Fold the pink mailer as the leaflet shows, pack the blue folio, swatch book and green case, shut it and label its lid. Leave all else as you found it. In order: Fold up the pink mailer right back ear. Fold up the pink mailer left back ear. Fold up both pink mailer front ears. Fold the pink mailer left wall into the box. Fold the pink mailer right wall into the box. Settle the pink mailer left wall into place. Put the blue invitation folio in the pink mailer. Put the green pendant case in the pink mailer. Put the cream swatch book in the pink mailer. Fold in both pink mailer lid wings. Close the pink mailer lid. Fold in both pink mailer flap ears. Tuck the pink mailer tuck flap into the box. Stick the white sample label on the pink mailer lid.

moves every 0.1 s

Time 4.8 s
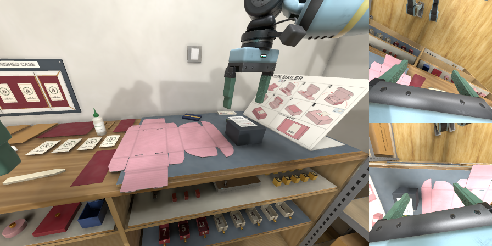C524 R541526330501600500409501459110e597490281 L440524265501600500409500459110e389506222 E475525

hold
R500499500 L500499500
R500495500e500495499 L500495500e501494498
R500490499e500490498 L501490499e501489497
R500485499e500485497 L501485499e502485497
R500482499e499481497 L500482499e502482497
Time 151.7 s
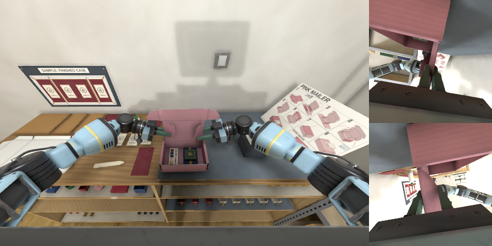C541 R514613351405533501501505400027e605585285 L482612355594533500501499600008e395582288 E500541

R497500504
R498500505500500500490
R499500504500500500493
R499500502500500500494
hold
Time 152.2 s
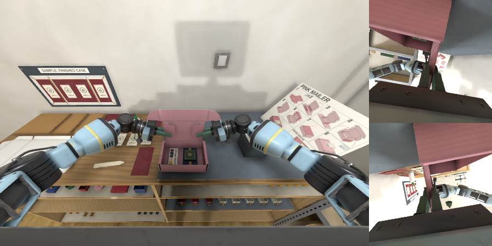C541 R514613353405532500501505400007e603585286 L482612355594533499501499600008e395582288 E500541

hold
hold
R500500499501501500514 L501500498502498500513
R500500498501501500535 L501500496504498500534
R500500494 L500501493
R501501492500500500540 L499501491501499500530
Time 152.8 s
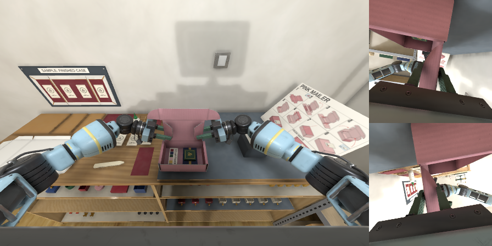C541 R514613352405532501501505400037e604585285 L482612353594533502499495600042e393582287 E500541

R503501490 L498501490
R505501490500500500523 L495501490500500499518
R510501491 L490501491
R517500494500500499500 L483501493500500501500
R527499497500500497500e516490492 L473500496500500504500e484490492
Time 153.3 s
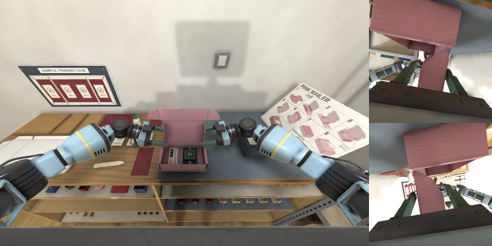C541 R518613347406533501501505400074e610585281 L478612348594533503499495600074e387583282 E500541

R535500500500500492482e519483494 L465500499500500508482e482483493
R539500503500501482500e519472499 L462500503500500517500e482471498
R537500507499501474460e515464505 L462500507499499526460
R532496519497501476500e500467515 L466496519497499524473
R527495529495500482469e485475523 L472496529495499519469
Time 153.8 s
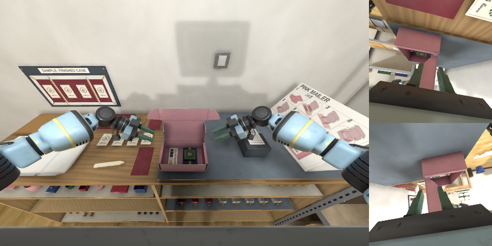C541 R535613350419558502501505400035e617571282 L461612350581558503499495600036e380568283 E500541

R520492532496500484500 L479492532496500517500
R516486530499500482500 L483486530498500518500
R511479526500500480500 L488479527500500520500
R507473523500500479500 L492473524500500521500
R500468517500500478500 L499467518500500522500
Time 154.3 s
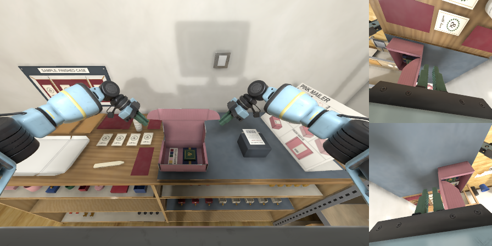C541 R545604366446584499501500400012e604557295 L450603367554584500499500600012e393554296 E500541

R493465511500500477500 L506465512500500523500
R483465505501500476500 L516465506500500525500
R475469500502499476500e460463514 L524469501502501525500e541463514
R469476496507493479500 L531475497507507521500e532469508
R465481494513487484500 L535480495513513516500e521476503
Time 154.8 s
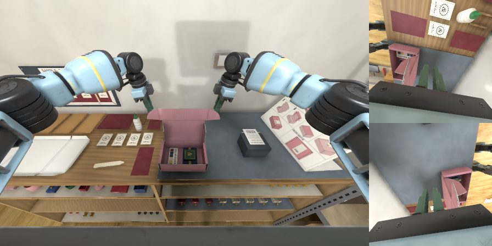C541 R536587369485599503505504400012e586538303 L460586370515599503504496600012e412536303 E500541

R463488491515483486500 L537488492515517514500e515482501
R465489491515483488500 L536489491515517512500
R477496493509489492500 L523496494509511508500
R492499498 L508499498
hold
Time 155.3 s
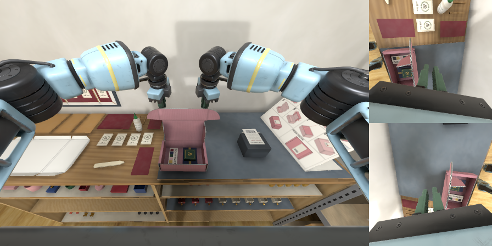C540 R522583366500598521529520406012e580533304 L474582367499598521527480594012e418530304 E500541

hold
R502499486500501500500 L499500487500501500500
R502499471500502500508 L498500473500502500508
R501502463 L499502463
R499506460500500500513e521497493 L500506459499500499513e478496492
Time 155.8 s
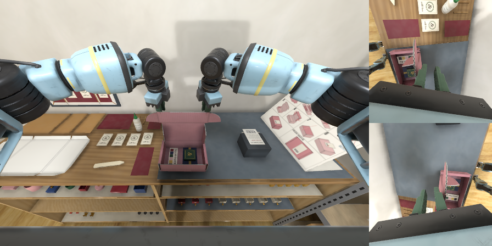C541 R523583356500598521527520406020e587532302 L473582357500598521529480594020e411529302 E500541

R498513459499500500500e518499494 L501513459e481498493
R498518459497500500512 L501519459497500500512e485502495
R498525461496500500500 L502526461496501500500
R498531465495500500512 L502531464495500500513
R498536469495500500500 L502536468495500500500
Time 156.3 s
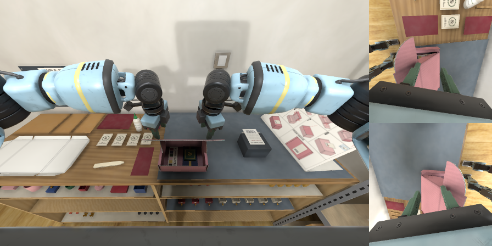C541 R521594335500599517527516405055e594535300 L474593336501599516529484594056e403531299 E500541

R498540474495500500508 L501540473495500500508
R498542480494500500500 L502543479494500500500e501520503
R498543485493500500500 L501543484493500500500e504520504
R499540489494500500500 L501540489494500500500
R500538491495500500500e497519502 L500538491495500500500
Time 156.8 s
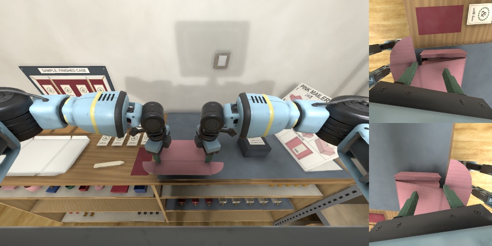C541 R521616324500600506527506404063e594547301 L475615325500600506529495596064e404542301 E500541

R500528495496500500500e497513501 L500529495496500500500
R500521497495500500500e497511501 L500522497495500500500
R500515499496500500500 L501515499496500500500
R501510500497498500509 L500510499497502500508
R504504501496487501500 L496504500496514499500
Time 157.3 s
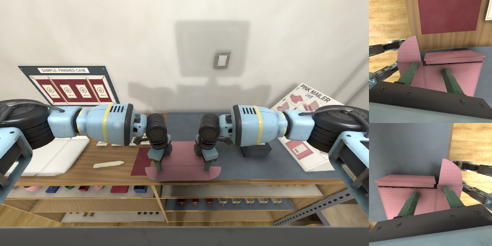C541 R521627322500600499528499404065e592553301 L475626323500600499530501595064e405548302 E500541

R507502502495475502519 L492503501494525499520
R509503503496470502500 L492503503495530499500
R509504504498471502513 L493504505498529499514
R508504502499476501500 L493505503500525498500e495500498
R506504502500482501500 L494505503500519499500
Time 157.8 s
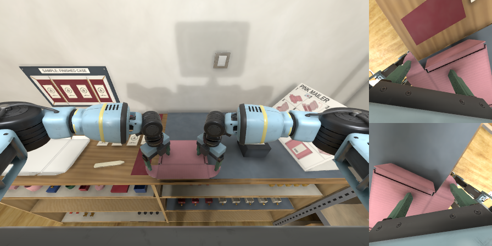C540 R525626324500600495565496424095e596553300 L470625325500600495566504575095e402549301 E500541

R503504501500489500500 L497505501499511500500
L499504499499505500500
R500503499499498499500 L500504499
hold
hold
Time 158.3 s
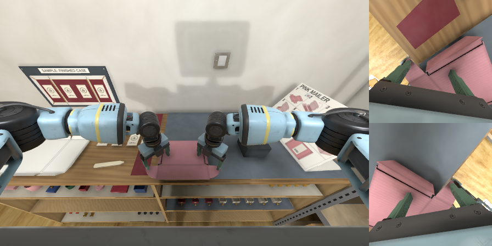C540 R527627324500600496574498433095e597553299 L469626325501600496575502566096e400548300 E500541

R499504499504501499500 L500504498504499501505
R499505498510503500500e503496499 L501505497510497501500
R499505498513504500503 L501504497512496501500
R499504498514505500500 L501504498513496500500
R499505499517506500497 L501505499516495500500
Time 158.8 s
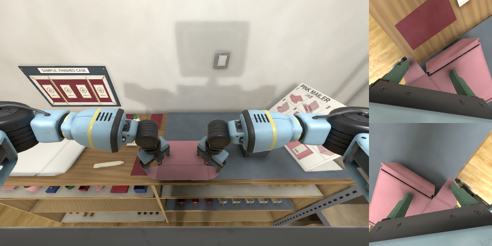C541 R526628322500599515570511429098e599552298 L469627323500599514571490569101e398548299 E500541

R498506499519508501494 L502506498519493499495
R496505498517510503500 L504504498517491497500
R495503498512510504497 L505502498512490495492
R496500499506510504500 L505499499506490496500
R496498499500510504497 L504497499501490496488
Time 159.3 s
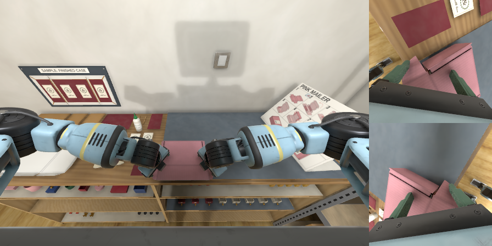C541 R525629322500592539556533424089e599556298 L470628323500592539559469575101e398552299 E500541

R496495499495509504500 L505495500495491496500e503496501
R496494499492508503500 L504495499491492497500
R496495499491507503500 L504495500491493497500
R496498499491506503500 L503498499491495497500
R498499499493504502500 L502499499494497499500
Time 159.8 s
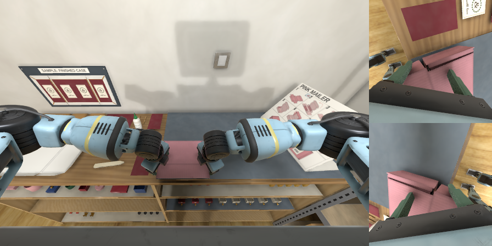C541 R523627321500596527543525413086e598556299 L472626322500597526546477586089e399550299 E500541

R499501499498502500497 L501501499498498500497
R499506500505501500500 L501506500505499500500
R499510500511500500500 L501510500511500499500
R499509501513500501500 L502509500513500499500
R499507501511501501500 L502507500511500499500
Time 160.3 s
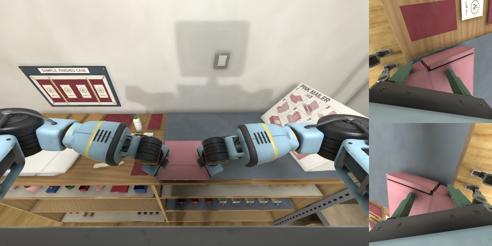C541 R523630321500593536542533415084e597558299 L472629323500593536545468583086e400553299 E500541

R499504500507501501500 L502504500506500499500
hold
hold
hold
hold
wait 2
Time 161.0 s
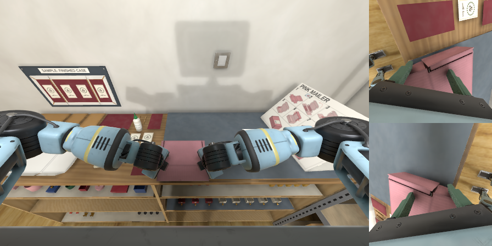C541 R523630322500591542541538417083e597559299 L472629323500591541545464582086e400554299 E500541

R499501500497500501500 L502500500498499500500
R498501500494501501500 L502500500495499500500
L502500500496499500500
R498501499 L502500499
hold
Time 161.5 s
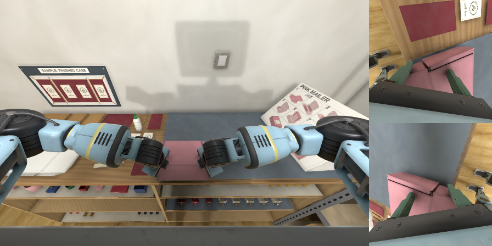C541 R523630322500593537540534415084e597559298 L472629323499593536545468583087e400553299 E500541

hold
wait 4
R498501499501500500500 L502501499501500500500
hold
R498502499501500501500 L502501500502499499500
R498502500501500501500
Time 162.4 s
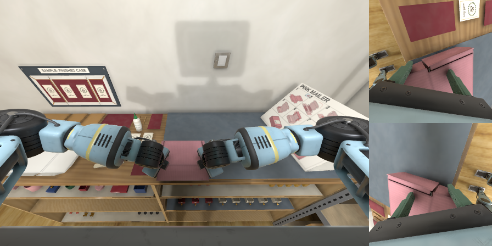C541 R523630322500592539541535416084e597559299 L472629323498592538545466583086e401554300 E500541

R499502500501501500500
R499502500502501499500 L502501500502500501500
R499502500502500498500 L502501500502500502500
R499502500501500498500 L501501500502500502500
R499501500501500498500 L501501500501500502500
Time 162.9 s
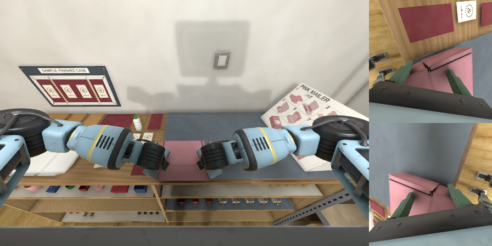C541 R523630322503591541542536417084e596559299 L472629323496591541546466582086e402554300 E500541

hold
R499502500 L502501500501500499500
R498502500500500503500 L502501500500499497500
R498502499500500504500 L502502500500499496500
R498502500500500504500 L502502500500500496500
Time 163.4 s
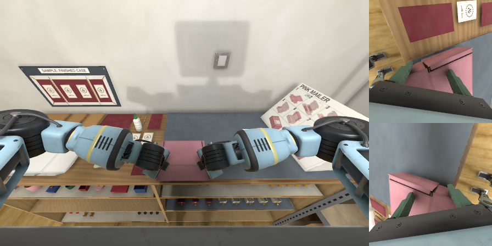C541 R523630322502591542541537417084e597559299 L472629323497591541545465582086e401554300 E500541

hold
hold
R499502500501501499500 L502501500501499501500
R499502500502501498500e493498504 L501501500502499502500
R499502500502500497500 L501501500502500502500
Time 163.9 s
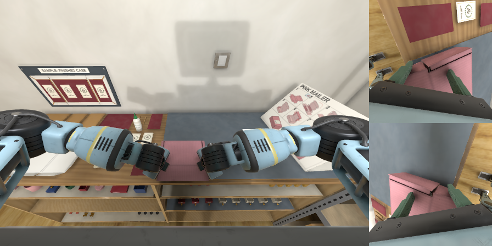C541 R523630322503590543542538418084e596559299 L472629323496590542546464581086e401554300 E500541

L501501500502500502500
R499502500501500499500
L501501500501500500500
R499503500502500500500 L502501501501500500500
R499504501504501501500 L502503501503500499500e503500501
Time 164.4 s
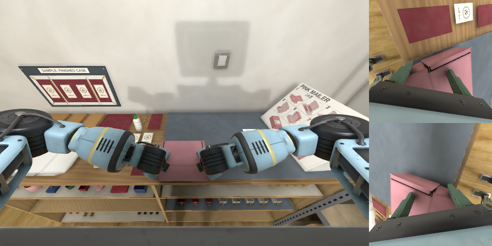C541 R523630322504589546543540419084e595558300 L472629323494589545547463580087e403554301 E500541

R499505501505501502500 L502504501505499498500
L502503500504499498500
L502503500
hold
hold
hold
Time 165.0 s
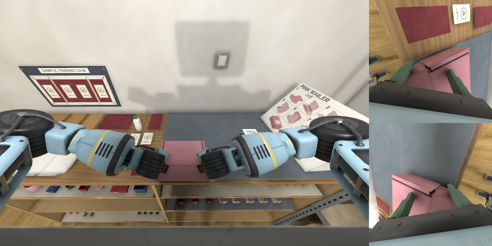C541 R523631322503587550542544421083e595559300 L472630323496587549546459579086e403555301 E500541

R498506500504501502500 L502504500504499498500
R498508501508502503500 L503507501508498496500
R498509501510502503500 L503508501511498496500
R498510501511502502500 L503509501512499497500
R497510501512502501500 L504509501512499498500
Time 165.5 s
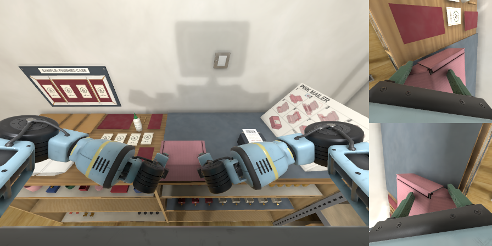C540 R523632323501576565540559430084e595563299 L472632324498577564544443569087e403559300 E500541

R497510501510502501500 L504508501511499499500
R497509500506501501500 L504507500507499499500
R497507499502501501500
R499504499498497497500 L502503499498503503500
R501501499494494492500 L500500499494507507500
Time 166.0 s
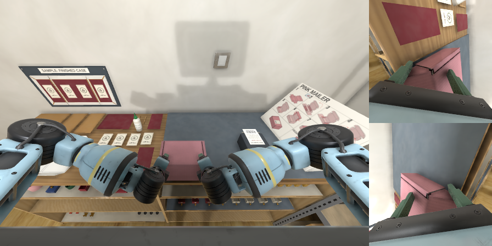C540 R523633324501570572542565437085e593566299 L472632325497570571546438563087e405562301 E500541

R502499498485494493500 L499498498485507506500
R502497497476495496500e509474501 L499497497477504503500e491473499
R501497496470497499500 L499496496471502500500
R500496495467499501500 L499496496468501499500
R500495496466500501500 L499495497467500499500
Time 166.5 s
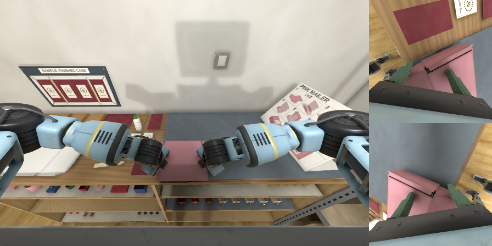C540 R523629322500595532550528418084e597555300 L471629323500595531553474580087e401550300 E500541

R500495497468500501500 L499495498469500500500
R500497498479500501500 L500497499480500500500
hold
R500502499
L499502499
